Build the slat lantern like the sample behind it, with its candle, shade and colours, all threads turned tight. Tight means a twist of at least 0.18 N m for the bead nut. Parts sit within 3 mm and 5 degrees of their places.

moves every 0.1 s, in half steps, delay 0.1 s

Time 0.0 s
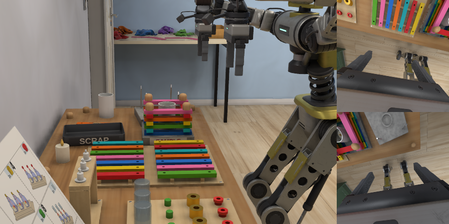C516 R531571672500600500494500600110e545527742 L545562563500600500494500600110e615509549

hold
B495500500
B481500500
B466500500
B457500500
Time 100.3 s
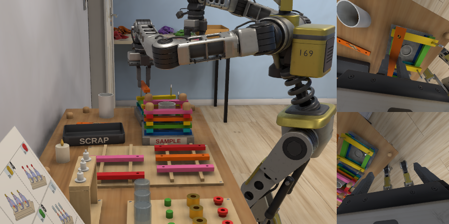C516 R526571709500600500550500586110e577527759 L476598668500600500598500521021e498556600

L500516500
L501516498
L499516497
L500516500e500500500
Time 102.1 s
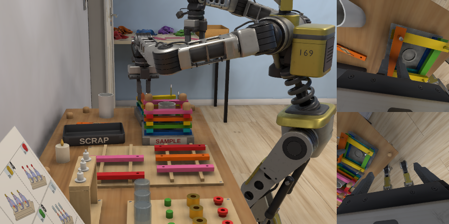C516 R526571709500600500550500586110e577527759 L476610668500600500598500521021e498560600

hold
hold
L500494500
L500474500500498500500
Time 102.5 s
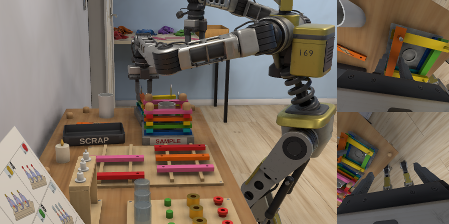C516 R526571709500600500550500586110e577527759 L476610668500600500598500521032e498560600

L501452496500494500500
L506438485500486500500
L509434471500478500500
L515440452500472500500
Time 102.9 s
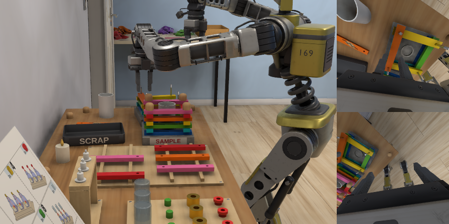C516 R526571709500600500550500586110e577527759 L477598665500600500595500531032e498556597

L520450433500470500500
L526464413501468498500e523478415
L531476400501466498500
L532486397498464499500
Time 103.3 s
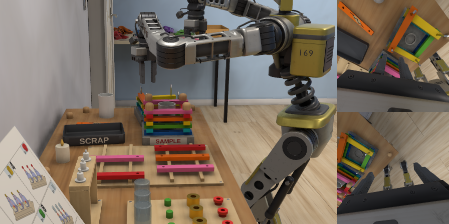C516 R526571709500600500550500586110e577527759 L482590650500600500587500550032e501553585

L533496395498464499500
L533504395500464500500
L533508395501464498500
L531512394499464497500
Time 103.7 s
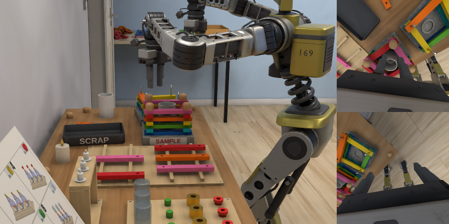C516 R526571709500600500550500586110e577527759 L489589627500600500570500572032e513550563

L531516396498464499500
L532520397500464500500
L532522397500464500500
L532526399498464499500
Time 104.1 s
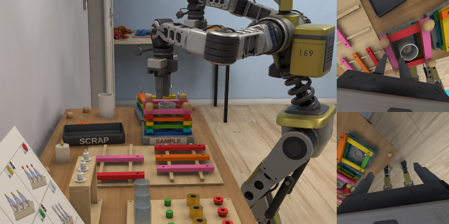C516 R526571709500600500550500586110e577527759 L496593604500600500547500588032e533543546

L531530400498464499500e602468465
L531534400500464500500
L529536400500464500500
L528542402498464499500
